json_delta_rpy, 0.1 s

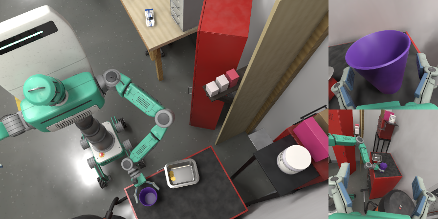R 400 -299 1494, 32 90 -31, 95 -32 4, 116. L 650 182 977, 96 8 -27, 8 -100 -1, 116. Base. Camera 861 274 2584, -37 13 -92, 45 89 -5

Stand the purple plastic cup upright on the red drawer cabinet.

{"left": {"position": {"x": -18.8, "y": -1.3, "z": 7.0}}}
